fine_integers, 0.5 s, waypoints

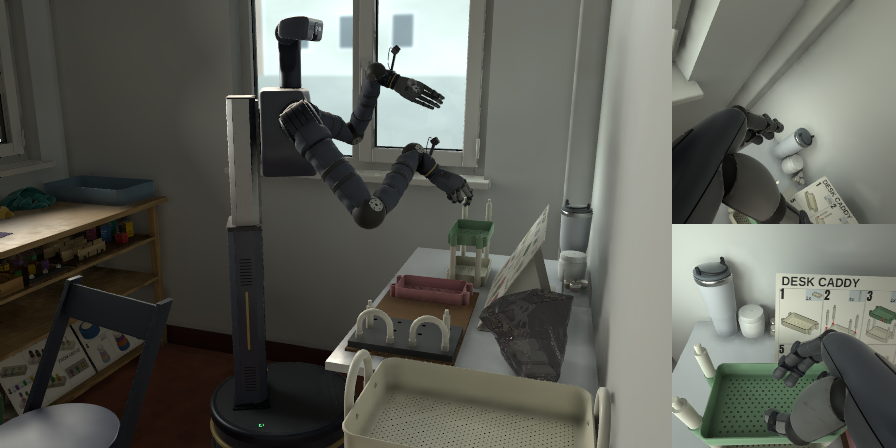R 585 -140 261, 40 37 -84, 70 -72 2, 30, tips 14 24 124, 24 69 125, 6 69 125, -10 40 66, -22 39 60. L 539 115 583, 38 -86 -33, -85 -47 25, 96, tips 15 12 123, 21 -106 124, 4 -106 125, -13 -107 122, -28 -104 102. Base. Camera -29 -2039 690, 11 96 -25, 99 -11 0
58457,-13997,26124,-26267,-10774,-7843,3019,1446,2400,12445,2394,6947,12491,593,6891,12478,-970,4034,6624,-2158,3910,5977,53933,11511,58342,18824,-8888,11205,9600,1503,1197,12309,2112,-10564,12424,398,-10617,12530,-1257,-10691,12154,-2815,-10436,10223,0,0,0

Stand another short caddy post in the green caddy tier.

50330,-32028,22257,-29209,-4179,-8766,3048,1458,2375,12448,2400,6960,12489,576,6887,12480,-970,4034,6630,-2141,3911,5984,53941,11531,58361,18823,-8878,11214,9600,1502,1195,12310,2112,-10562,12425,398,-10616,12531,-1257,-10692,12153,-2816,-10435,10223,1,-11,-2
